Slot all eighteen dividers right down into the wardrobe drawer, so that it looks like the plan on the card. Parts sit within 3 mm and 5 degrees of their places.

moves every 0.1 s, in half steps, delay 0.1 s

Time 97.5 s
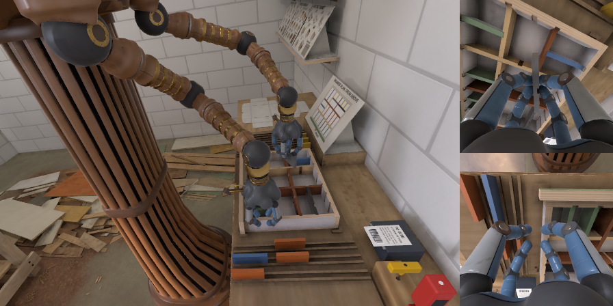C534 R508666385502600500573499568034t500473679i527500679m500527679r473500679e452576472 L549659470500600501547499588015t500517678i517498677m502483677r483502677e515549559

R446504411e518540450 L543500442498534499500
R452516422e516536454 L543508444499534497500
R461528434 L538518448499534497500
R475536461499502502500 L524528465501522498500
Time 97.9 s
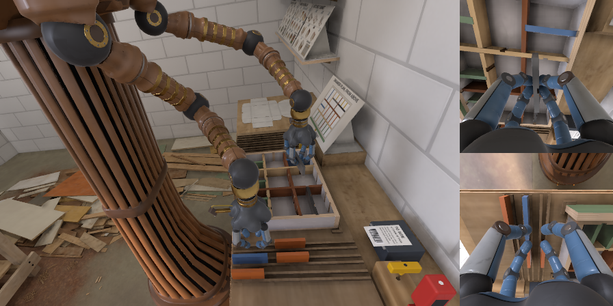C534 R497668367501600500573499568034t500473679i527500679m500527679r473500679e455584461 L559660457501600501569499573015t500517678i517498677m502483677r483502677e521547544

R489536484 L509534485501508498500
R497522498498500499500 L501522498498502499500
L498506503
hold
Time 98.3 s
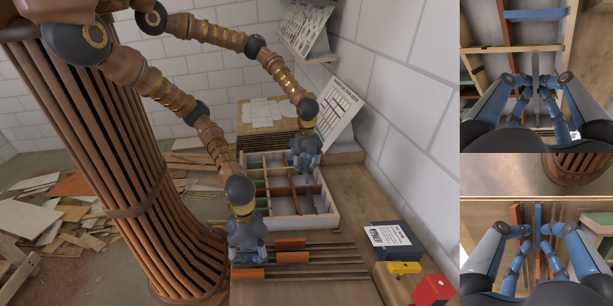C534 R494675361501600500574500567034t500473679i527500679m500527679r473500679e455588457 L563667452500600501576499565015t500517678i517498677m502483677r483502677e522551537

hold
hold
L499498497501500498500
L498500499
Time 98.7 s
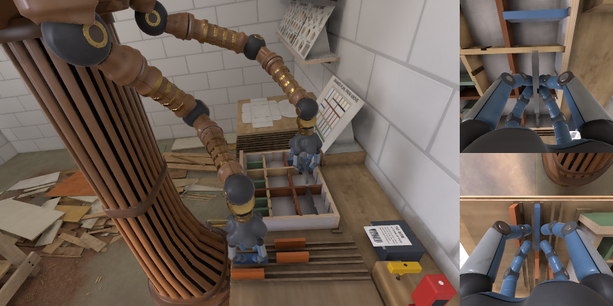C534 R494675361501600500574500567034t500473679i527500679m500527679r473500679e455588457 L563667453501600500576499565015t500517678i517498677m502483677r483502677e522551537

L496502500501498498500
L496504500
L497506501t501493496
L497508501t501493496e503498490
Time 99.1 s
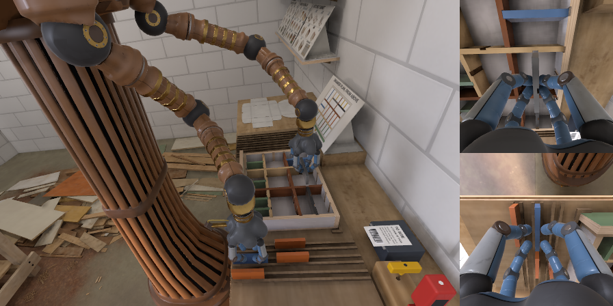C534 R494675361501600500574500567034t500473679i527500679m500527679r473500679e455588457 L563667453502600501575498566015t500517678i517498677m502483677r483502677e522551537

L498508499t501493496e503500488
L498506499t501493496
L497508498t501493496
Lt501493496
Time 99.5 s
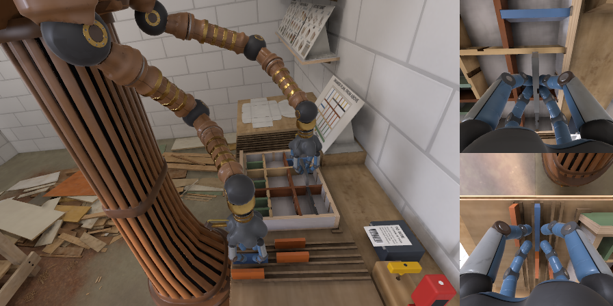C534 R494675361501600500574500567034t500473679i527500679m500527679r473500679e455588457 L563669453502600501575498566015t500517678i517498677m502483677r483502677e522551536

Lt501493496
L498498499t501493496
Lt501493496
Lt501493496
Lt501493496
Lt501493496
L497498501t501493496
Lt501493497
L497498501t502493497
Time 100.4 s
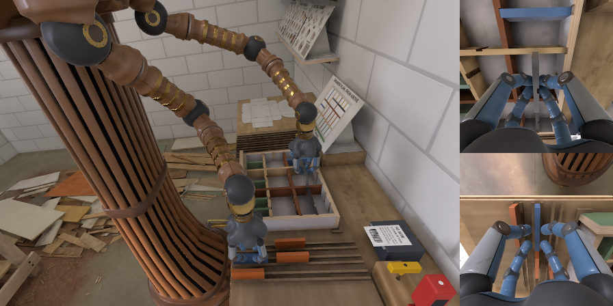C534 R494675361501600500574500567034t500473679i527500679m500527679r473500679e455588457 L563670453502600501575498566015t500517678i517498677m502483677r483502677e521552536

Lt502493496
Lt502493496
R497502501 L496500500t502493496
R499518502 L496512500t502493496
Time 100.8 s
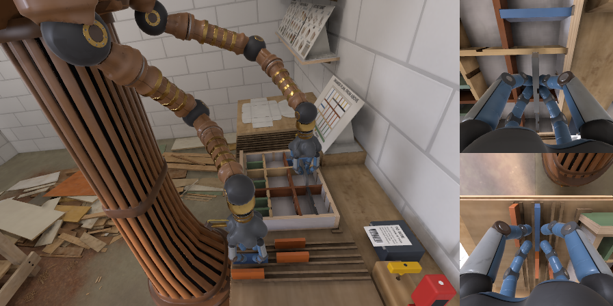C534 R494675361501600500574500567034t500473679i527500679m500527679r473500679e455588457 L563671453502600501575498566015t500517678i517498677m502483677r483502677e521552536

R500532504502500501500t500503500i497500500m500497500r503500500 L498528499t501493496
R499538502t500506500i495500500m500495500r505500500 L498536499t501493496
R498534499i495500500m500495500r505500500 L498534499t501493496
R497520498t500506500i495500500m500495500r505500500 L498528499t501493496
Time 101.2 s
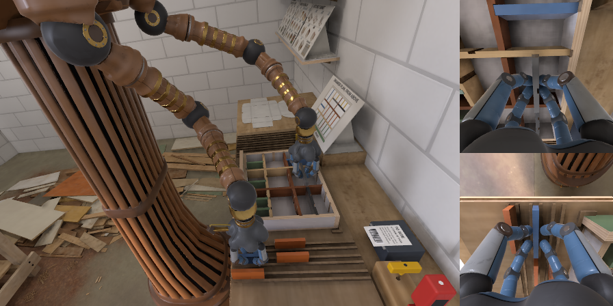C534 R494682362500600501574500567027t500477679i524500679m500524679r476500679e454589456 L563677453502600501575498566015t500517678i517498677m502483677r483502677e520555534

R496506500500500500500t500506500i495500500m500495500r506500500 L497520501t501495497i494504497m496506497r506496497
R497500501t500501500i495500500m500494500r506500500 L496510500500500500500t500498499i498502499m498502499r502498499
Ri500500499m500500499r503500499 L497504501t500501500i501500500m500499500r499500500
Rt500505497i494499497m499494497r504500497 Lt500501500
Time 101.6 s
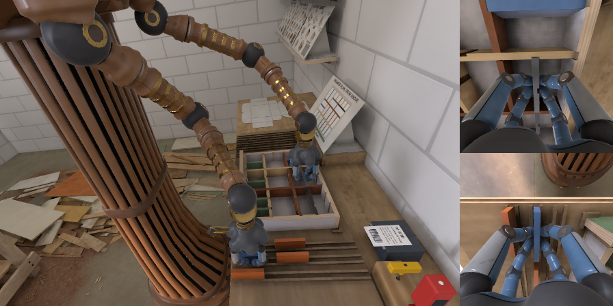C534 R494683362500600500574500567020t500480680i521500680m501520680r480499680e454590455 L563681453501600501575498566016t500518678i518497678m502482677r483502678e519558532

R498496499t500509496i490499495m499491495r508501495 L497496501i500501500m499500500
R498476499t500511495i487499494m499487494r511501494 L498474499i501501500m499499500r499499500
R497452501i488498494m499488494 L498452503t500503500i504501500m499496500r496499500e512472514
R497430501t500508496i489496494m497489494r509502495 L501438522500494500500t500507500i508502500m498492500r492498500e512464531
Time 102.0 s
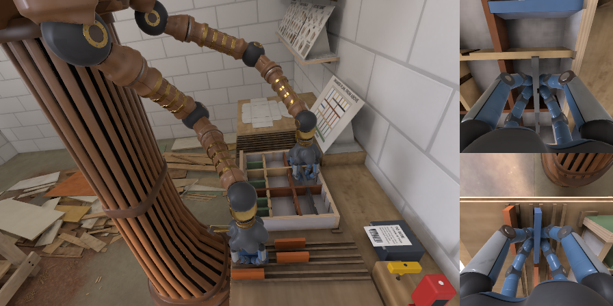C534 R494680362500600500574500567015t500483678i518503678m502518678r483498678e454590455 L563678453502600501576498566019t500520678i519497678m502481678r481502678e519557533

R500418504r508504496 L507438542500488500500t500508500i509503501m498492501r492498501e505466545
R509422527500492500500i489494494r507505496 L511454558500478500500t500505500i505502501m499495501
R517436553499484502500e489474538 L513474567499468502500t500501501r498499501
R524458576502474501500e473472544 L513488571499464502500
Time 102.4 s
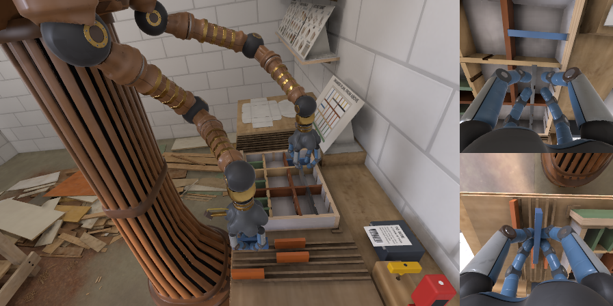C534 R496664366500600500571500570014t500484678i518503678m502517678r484498677e454586460 L565667463502600501567498575034t500527678i527499678m500473678r474500678e520550544

R529478590502468501500i489493494m495491495r507506496e458476542 L514494574500464500500
R529492595502464501500e450482540 L513498571502464501500
R530498593500464500500i489492494e449486534 L513500571502464501500
R532500594500464500500e453486527 L514498569500464500500
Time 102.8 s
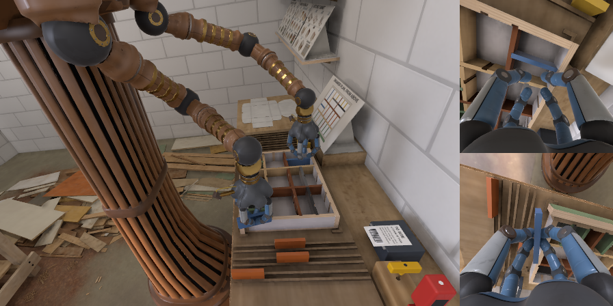C534 R502659386499600500552500586014t500484678i518503678m502517678r484498677e445580470 L568666479501600501543498590034t500527679i527499678m500473678r473500679e516550555

R532500594502464501500e458488523 L514498569500464500500
R532500594502464501500i489491494m494491495r507507496e461490518 L513498571500464500500
R532500594503464499500e465492516 L515498572500464500500
R530498593503464499500e468494514 L515498572500464500500
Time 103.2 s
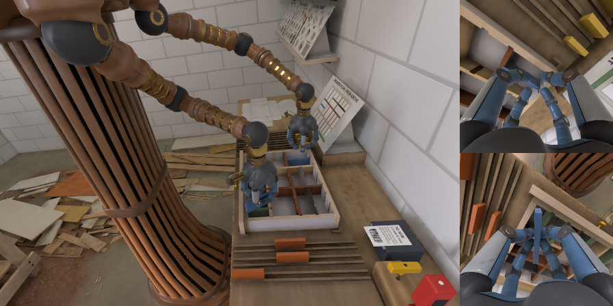C534 R510659407499600500526501596014t500483679i518502678m502517678r484498677e434578476 L572666495501600501517499599034t500527679i527499678m500473678r473500679e510550565

R529498595503464499500e473496509 L513498571500464500500
R529498595501464498500e478496505 L514498569500464500500
R532500594501464498500e485496505 L514498569500464500500
R532500594502464501500t501508496m493491495r507508497e493496503 L513498571500464500500
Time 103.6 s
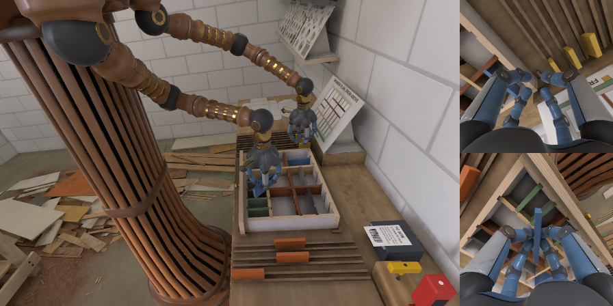C534 R517659428499600500499500600014t500483679i518502678m502517678r484498677e427576478 L575666511500600500489500599034t500527679i527499678m500473678r473500679e505551573

R530498593502464501500e499498502 L513498571500464500500
R530498593501464498500e501498503 L515498572500464500500
R530498593501466498500e505496503 L515498572503464499500
R531496596503466499500e512494503 L513496571503466499500
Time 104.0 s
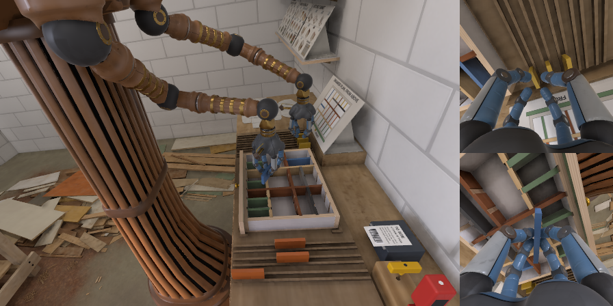C534 R524659449498600499472500596014t500483679i518502678m502517678r483498678e425576479 L579666528500600500462500593034t500527679i527499678m500473678r473500679e499552579

R530498593503464499500t501508496m492491495r507508496e520494503 L513498571500464500500
R530498593503464499500e524492503 L514506569500464500500
R530498593503464499500e528490503 L513514564500466500500
R530504589504466498500t501508496e532492501 L506524544501478498500
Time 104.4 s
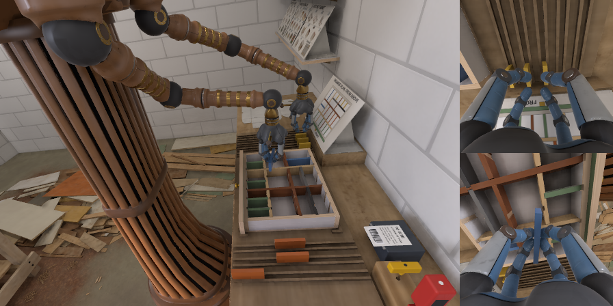C534 R531659471497600499447499585014t500484679i518502678m502517678r483498678e428575479 L582667544499600500439500579034t500527679i527499678m500473678r473500679e496553582

R527510579502470497500t501508496e533494499 L502530520501490498500
R516520554501478498500t501508496 L500520504501496498500
R508528526503490499500t501508496
R501520505t501508496
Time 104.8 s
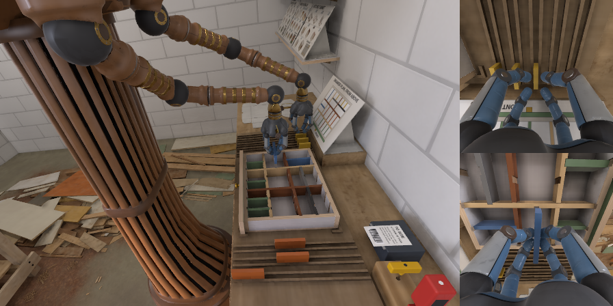C534 R536663486498600499431499572014t500484679i518502678m502517678r483498678e434573479 L583673548500600500432500574034t500527679i527499678m500473678r473500679e495556581

Rt501508496
R497498498501500498500t502508496
Rt502508496
Rt502508495
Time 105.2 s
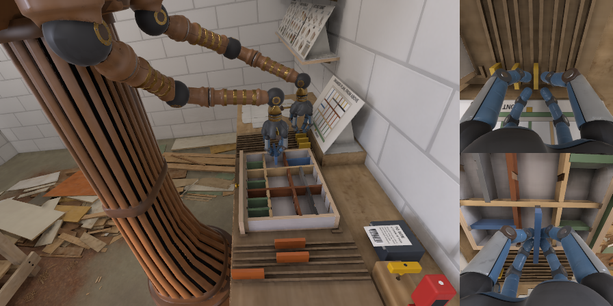C534 R536665486498600499431499572014t500484679i518502678m502517678r483498678e435574479 L583672548500600500432500574034t500527679i527499678m500473678r473500679e495556581

R497502498501498498500t502508495
R496506500499496497500t502508495
R494508499t502508496
R494510499498498499500t502508496
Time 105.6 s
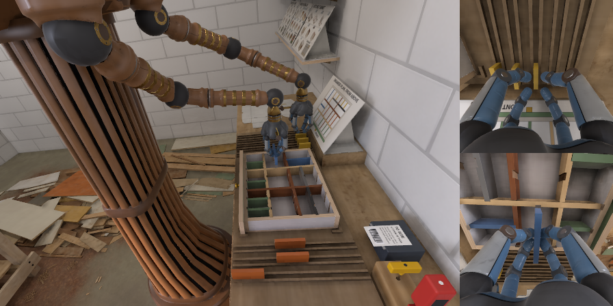C534 R536666487499600499430500571014t500484678i518502678m502517678r483499678e434575478 L583672548500600500433500574034t500527679i527499678m500473678r473500679e495556581

R497510498t502508496
R498510499t502508496
R498510499t502508496
R497510498t502508496
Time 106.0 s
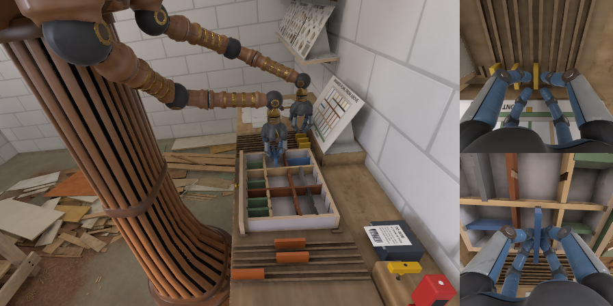C534 R536669487499600498429501570014t500484679i518502678m502517678r483498678e434576477 L583672548500600500433500574034t500527679i527499678m500473678r473500679e495556581

R497508498t502508496
R497510498t502508496
R498508499t502508495
R498504499t502508495
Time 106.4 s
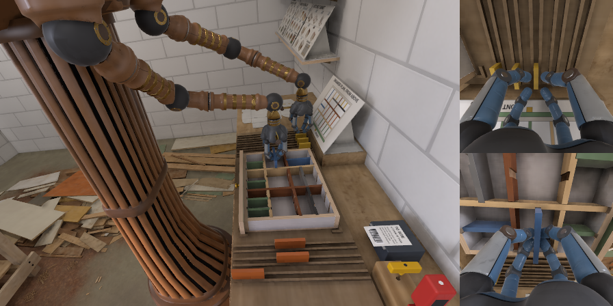C534 R536671487499600498429501571014t500484679i518502678m502517678r483498678e434577476 L583672548500600500433500574034t500527679i527499678m500473678r473500679e495556581

Rt502508496
Rt502508496
Rt502508496
R498502499t502508496e508494502 L497502498
R498516499t502508496e513498498 L497518498
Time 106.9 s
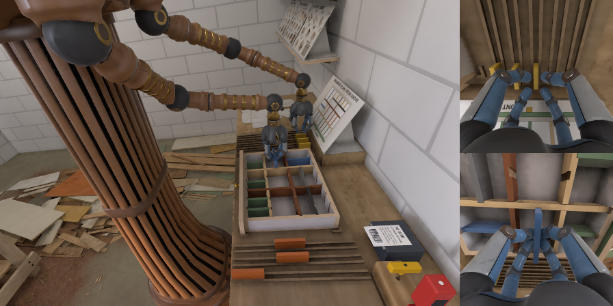C534 R536671487499600498429501571014t500483679i518502678m502517678r483498678e434577476 L583672548500600500433500574034t500527679i527499678m500473678r473500679e495556581

R498528499t502508496e514504492 L497532498t500495500i497501501m500503501r504500500
R498534499t502508496e514508488 L497538498t500494500i496501501m500504501r505500500
R497534498t502508495e514508488 L497530501500500500500t500494500i495500500m500505500r505500500
R497528498t502508495 L496514500t500494500i494500500m500506500r505500500
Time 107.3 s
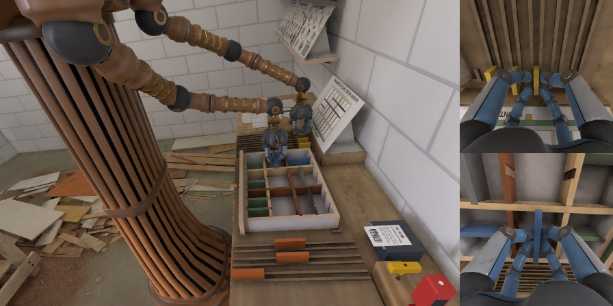C534 R536677487499600498429501571014t500483679i518502678m502517678r483498678e436578475 L583679548500600500433500574028t500523679i525500679m500475679r476500679e495559578

R498518499t501505497i493496496m496494497r505504497 L497502498t500494500i494500500m500506500r505500500
R496508500t500501499i498499499m499498499r501501499 Lt500499500i499500500m500506500r505500500
R497502498t500499500i501500500m500501500r499500500 Lt500498499i497501499m499503499r502500500
Rt500499500i501500500m499502500r498501500 Lt500495497i492501496m499507496r505500497
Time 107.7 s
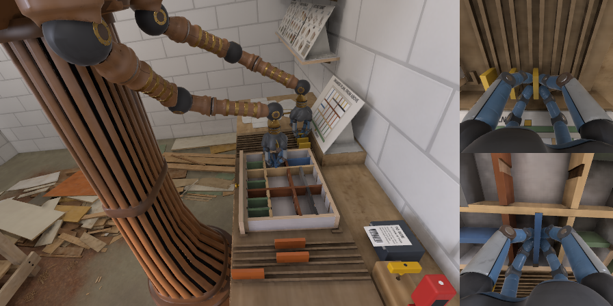C534 R536682487499600498429501571015t500483678i518503678m502517678r483498677e437580473 L583681548500600500432500574019t500518680i521499680m501480680r481500680e495560577

R498494499m499501500r499501500 L498490499t500491496i488501494m499510494r509499495
R497472498t500499500i501499500m499502500r498501500 L498468499t500489495i486501493m499513493r512499493
R496448491t500494500i506499500m499506500r494501500 L497442498i487503493m498511494r511498494
R489434472500504500500t500490500i509497500m498509500r490502501e482484517 L495422497t500492496r509497495e502462527
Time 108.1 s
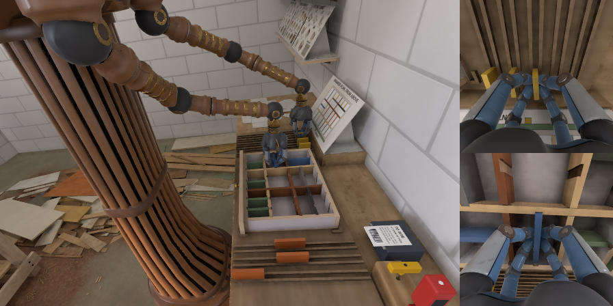C534 R536680487499600498429501571019t500481679i520503679m502519678r481498678e436579474 L583679548500600500433500574014t500516679i519497679m502482678r483502678e495559578

R480436448500512500500t500492500m498507501r492502501e476486516 L496414488i488507494m496510495r507495496e506456525
R472456422500522500500t500497500i503498501m499503501r497501501e474496508 L493422461e512466512
R469478404500530500500e477506500 L490440431e518478494
R466492395499534502500t500501500e482508496 L491464408e527492479
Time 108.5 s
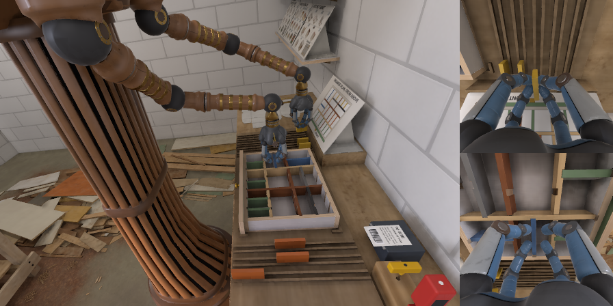C534 R532667477500600499436501577036t500472679i528500679m500527679r473500678e429578477 L582662545500600500432500574013t500515679i519497679m503483678r485502677e495550585

R465498392499536502500e487508494 L489482395i488508494m495510495r507494496e531504465
R465502392499536502500e491508495 L488494389e533510457
R464502394499536502500e498506496 L485498390499502502500i488509493r507493496e534512453
R464500394499536502500e503506495 L483498389e534512448
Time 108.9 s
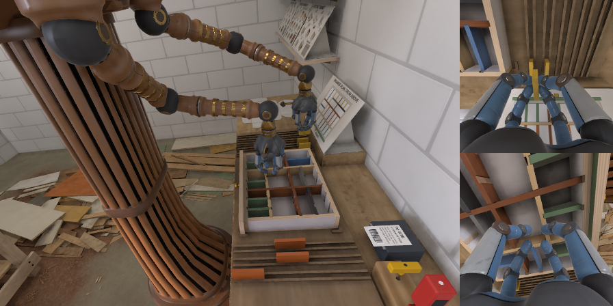C534 R525666454500600500458500591034t500473679i527500679m500527679r474500679e424580476 L580657523500600500432500574013t500515679i519497679m503483678r484502677e500549579

R463500396499536502500e508504495 L483496389e534512444
R464500394499536502500e513504494 L484498387e536514440
R464500394497536501500e520506494 L484498387t501493496i488509494m494510495r507492497e535512435
R466500395499536502500e524506491 L486498388500502500500e534512432
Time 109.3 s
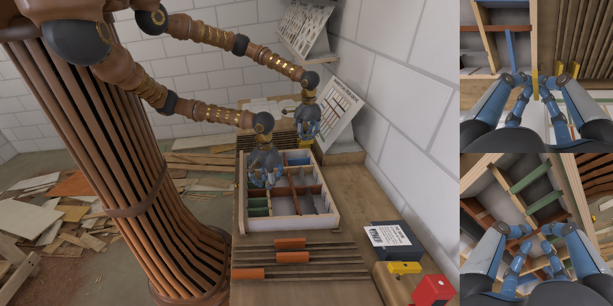C534 R518666432500600500484500599034t500473679i527500679m500527679r474500679e424581475 L577657499499600500433499574013t500515679i518497679m503483678r484502677e508552568

R465500397499534502500e530508490 L486498388e532510428
R464500394500534500500e536508487 L486498388e531510425
R463498396500536500500e540510484 L485498390e529510422
R465498397500536500500e545512480 L485498390t501492495m493510494r507492495e527508418
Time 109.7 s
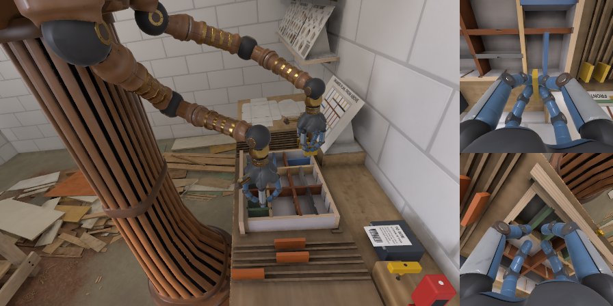C534 R511667409500600500511500599034t500473679i527500679m500527679r474500679e429582473 L575657475499600500434499575013t500516679i519497679m503483678r484502678e515554553

R465500397499534502500e549514474 L485498390e527510413
R465500397499534502500e552516468 L485498390e522506410
R464500394498536499500e555518463 L484498387500502500500t501492496m492510495r507492496e519504406
R466500395498536499500 L484496387e515504402
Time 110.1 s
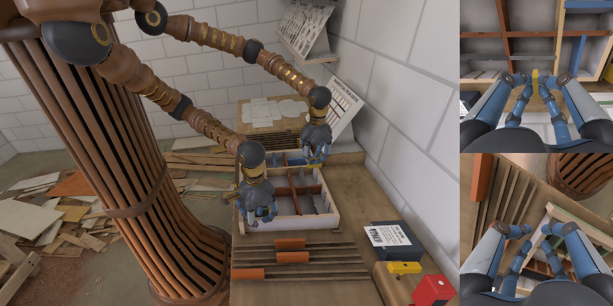C534 R503666386500600500537500593034t500473679i527500679m500527679r474500679e439585468 L572657451498600501434499575013t500515678i518497679m503483678r484502677e520555535

R463500396500534500500 L483498389e511502401
R464500398500534500500 L485498390t501492496e506500398
R466504402500534500500 L487500391t501492496e501500395
R470516414500530500500 L485504397t501492495i488509493e495500396
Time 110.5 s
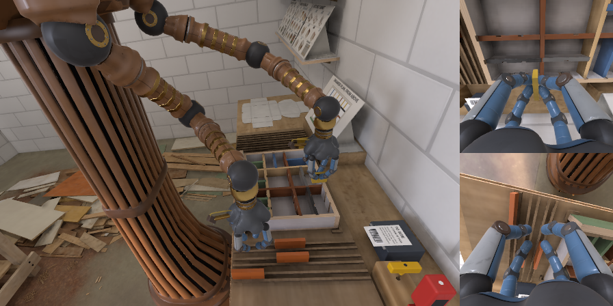C534 R497667366500600500558500582034t500473679i527500679m500527679r474500679e451589457 L570657430498600501434498575013t500515678i518497679m502483678r484502677e523555513

R478528433498524499500 L486510415499502497500t501492495m491510494
R485536463498514499500 L491522445t501492495
R492534490 L494526475t501492496
R498518503 L498516496t502492496m492510495
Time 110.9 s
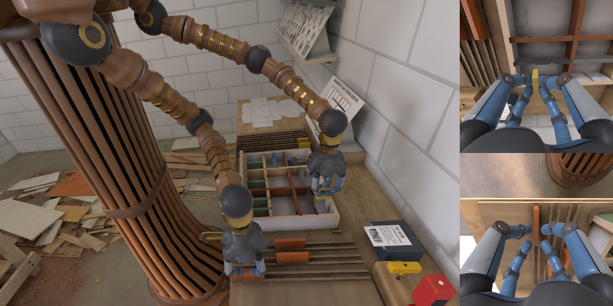C534 R491673348500600501574499567034t500473679i527500679m500527679r474500679e458594447 L567660408498600502435498576013t500515678i518497678m502483678r484502677e521556494

L499502502t502492496
Lt502492496
Lt502492496
Lt502492496
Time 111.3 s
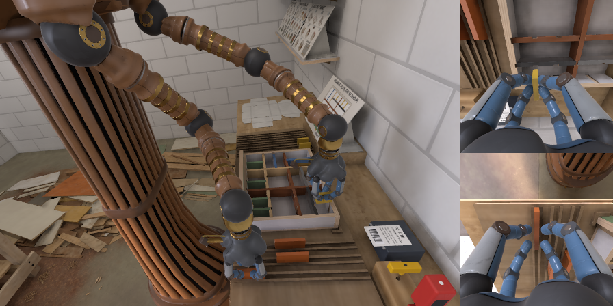C534 R491675349500600500574499567034t500473679i527500679m500527679r474500679e458594447 L567663407499600501435499576013t500515678i518497678m502483678r484502677e520557492

Lt502492496
Lt502492496
R498498503 Lt502492496
Lt502492496
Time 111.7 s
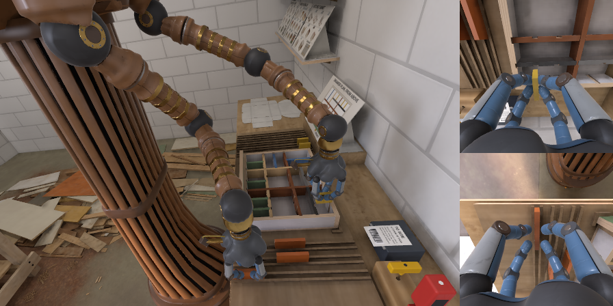C534 R491675348500600500574499567034t500473679i527500679m500527679r474500679e457594447 L567663407499600501435499576013t500515678i518497678m502483678r484502677e520557492

Lt502492495
Lt502492495
Lt502492496
L495500504500502500500t502492496
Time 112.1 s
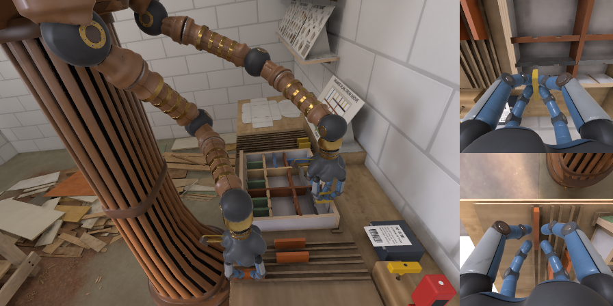C534 R491675349500600500574499567034t500473679i527500679m500527679r474500679e457594447 L567663407499600501435499576013t500515678i518497678m502483678r484502677e520557492

L492502505501504498500t502492496
L492506502501504498500t502492496
L495508501t502492496
L496508502t502492496
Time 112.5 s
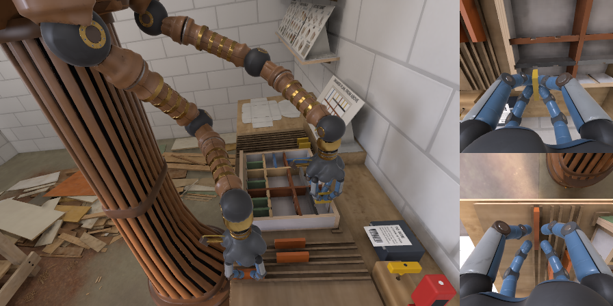C534 R491675349500600500574499567034t500473679i527500679m500527679r474500679e457594447 L567663407500600501437499577013t500515678i518497678m502483678r484502677e520557493

L497508501t502492495
L497510501t502492495
L499512502t502492496
L499510502t502492496
